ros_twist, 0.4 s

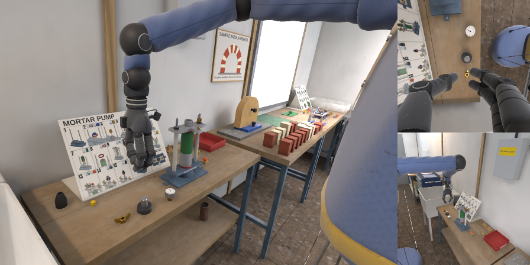R 693 20 190, -1 0 -100, -99 12 1, 23, tips 0 -24 176, 15 23 178, -15 22 178. Base. Camera 149 402 528, 59 -74 -33, -76 -65 9

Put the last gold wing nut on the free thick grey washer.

twist: {linear: {x: -0.019, y: 0.129, z: -0.218}, angular: {x: 0.00, y: -0.01, z: -0.04}}
gripper: {position: 0.024}
thumb: {thumb_x: 0.000, thumb_y: 0.000, thumb_z: 0.000}
index: {index_x: 0.000, index_y: 0.000, index_z: 0.000}
middle: {middle_x: 0.000, middle_y: 0.000, middle_z: 0.000}
cmd_vel: {linear: {x: 0.000, y: 0.000}, angular: {z: 0.000}}
